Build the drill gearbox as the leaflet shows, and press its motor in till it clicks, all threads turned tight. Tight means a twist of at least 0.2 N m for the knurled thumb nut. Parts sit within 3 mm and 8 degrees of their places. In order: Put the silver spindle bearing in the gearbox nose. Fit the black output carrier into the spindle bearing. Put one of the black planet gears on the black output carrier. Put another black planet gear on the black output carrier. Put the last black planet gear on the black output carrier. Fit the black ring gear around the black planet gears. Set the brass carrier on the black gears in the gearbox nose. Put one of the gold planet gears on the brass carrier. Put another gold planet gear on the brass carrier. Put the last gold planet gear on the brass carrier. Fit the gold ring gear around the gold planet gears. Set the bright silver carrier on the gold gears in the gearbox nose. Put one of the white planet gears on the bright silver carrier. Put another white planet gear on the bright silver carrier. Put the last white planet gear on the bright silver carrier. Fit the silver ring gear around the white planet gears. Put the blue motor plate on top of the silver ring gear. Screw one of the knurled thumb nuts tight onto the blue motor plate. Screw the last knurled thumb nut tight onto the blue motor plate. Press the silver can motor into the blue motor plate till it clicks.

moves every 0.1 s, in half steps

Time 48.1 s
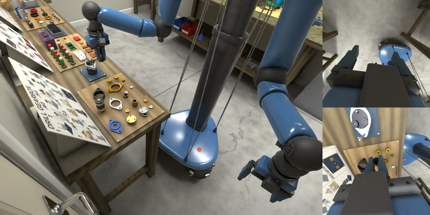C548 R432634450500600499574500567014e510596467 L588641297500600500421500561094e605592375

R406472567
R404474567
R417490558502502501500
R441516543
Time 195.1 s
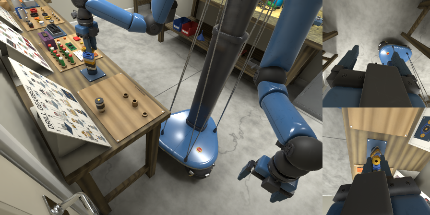C548 R422626454498600500458499409023e498593466 L588641297500600500421500561094e605592375

R482508503501440498500
R491520501501464498500
R498516501501484498500
hold
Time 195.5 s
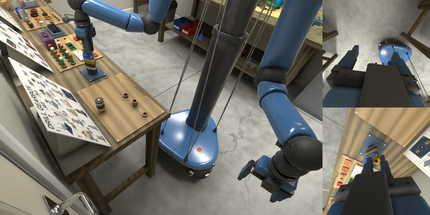C548 R420629455500600500488500401023e496592466 L588641297500600500421500561094e605592375

R500498500
R500498500
R500500500
R500508500
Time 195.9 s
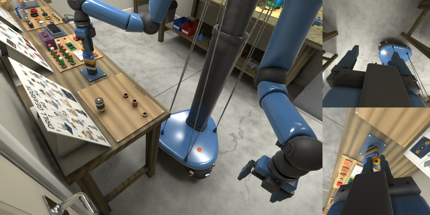C548 R419629455500600500488500401023e496592466 L588641297500600500421500561094e605592375

R500516500
R500518500
R500514500
R502510501
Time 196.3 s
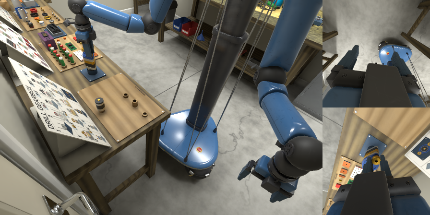C548 R419632455500600500488500401023e496592466 L588641297500600500421500561094e605592375

R500508500
R500504500
hold
hold
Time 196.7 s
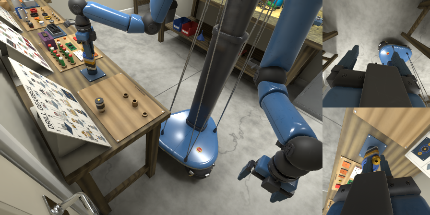C548 R419633455500600500488500401023e497592466 L588641297500600500421500561094e605592375

R502502501500550500500
R502502501500598500500
R500502500500614500500
R501502498500616500500
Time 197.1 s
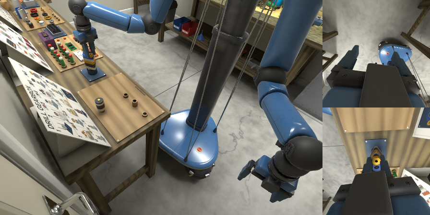C548 R419633455500600500427500432023e497592466 L588641297500600500421500561094e605592375

R501502498500618500500
R501502498500616500500
R501502498500616500500
R501502498498616499500
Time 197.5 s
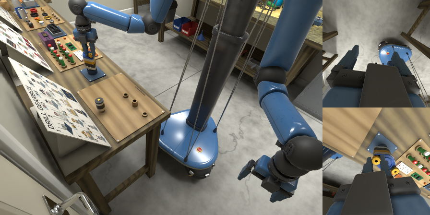C548 R420633455500600500401500514023e497592466 L588641298500600500421500561094e605592375

R501502498498616499500
R499502498500616500500
R499502498500616500500
R499502498500616500500
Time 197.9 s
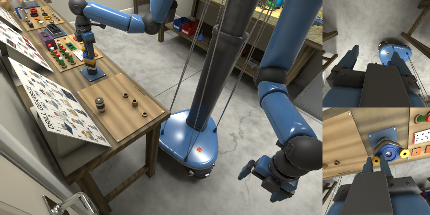C548 R420633455500600500449500586023e497592466 L588641298500600500421500561094e605592375

R498502499500616500500
R498502499500616500500
R498502499500616500500
R498502499499616502500
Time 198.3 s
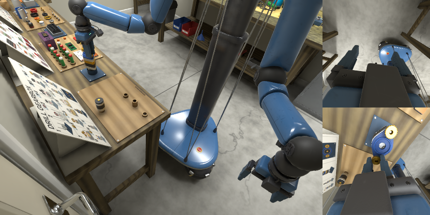C548 R420633455500600500534500594023e497592466 L588641297500600500421500561094e605592375

R498502499499616502500
R498502499500616500500
R498502499498616499500
R498502501500618500500
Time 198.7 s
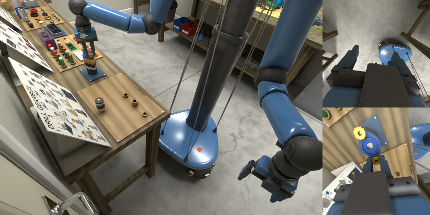C548 R420633454500600500595500532023e497592466 L588641297500600500421500561094e605592375

R498502501500616500500
R499502502500616500500
R499502502500616500500
R499502502500616500500
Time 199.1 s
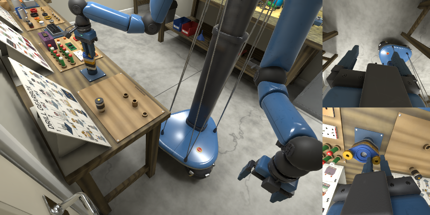C548 R420633454500600500590500456023e497592466 L588641297500600500421500561094e605592375

R499502502500616500500
R500502500500608500500
R500502500500568500500
hold
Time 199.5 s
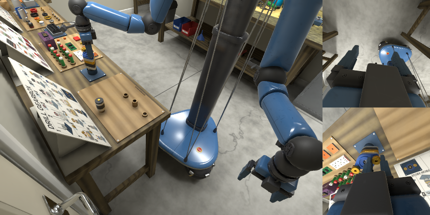C548 R419633455500600500536500407023e497592466 L588641297500600500421500561094e605592375

hold
R500502500500500500500
hold
R500502500500500500510
R500502500500498500509
R500502500500498500500
hold
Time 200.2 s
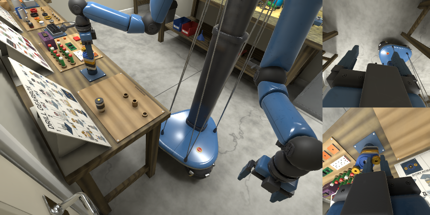C548 R419633455500600500536500407024e497592466 L588641297500600500421500561094e605592375

hold
hold
R502500501500492500500
R502498501500450500500
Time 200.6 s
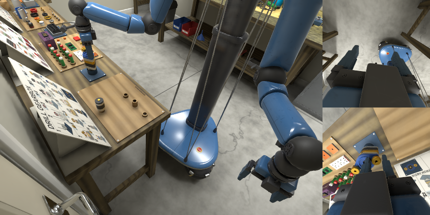C548 R420634455500600500538500408032e497592466 L588641297500600500421500561094e605592375

R499498502500406500500
R499500502500388500500
R500500500500384500500
R500500500500384500500
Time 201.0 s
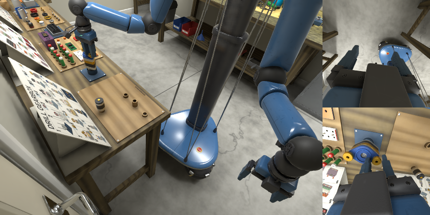C548 R420634455500600500593500463032e497592466 L588641297500600500421500561094e605592375

R500498500500382500500
R500498500500382500500
R500498500500384500500
R500500500500384500500
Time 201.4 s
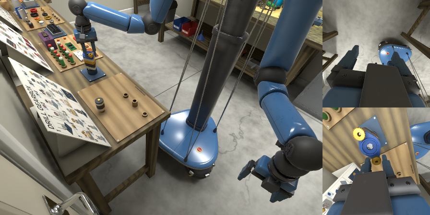C548 R419634455500600500587500550032e497592466 L588641297500600500421500561094e605592375

R500500500500382500500
R500500500500384500500
R500500500500384500500
R502500501500384500500
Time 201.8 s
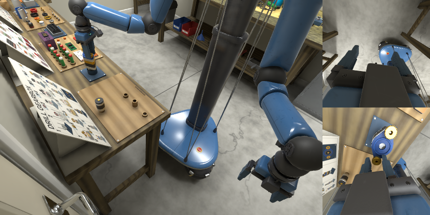C548 R419634455500600500515500599032e497592466 L588641297500600500421500561094e605592375

R502500501500384500500
R500498500500384500500
R500498500500384500500
R500500500500384500500
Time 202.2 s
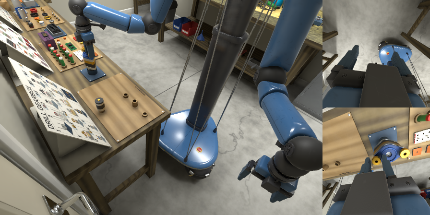C548 R420634455500600500432500573032e497592466 L588641297500600500421500561094e605592375

R500500500500382500500
R499498502500382500500
R499498502500384500500
R500500500499384502500
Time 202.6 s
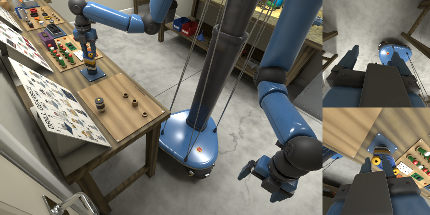C548 R419633455500600500400500493032e496592466 L588641297500600500421500561094e605592375

R500500500499384502500
R502500501502384501500
R500498500502382501500
R500498500500384500500
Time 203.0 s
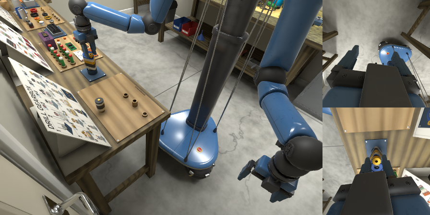C548 R419633455500600500444500417032e497592466 L588641297500600500421500561094e605592375

R500500500500392500500
R500500500500432500500
hold
hold
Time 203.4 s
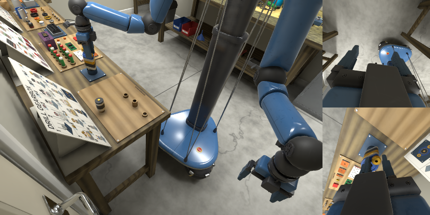C548 R419633455500600500493500400032e497592466 L588641297500600500421500561094e605592375

hold
R500500500500500500478
hold
hold
hold
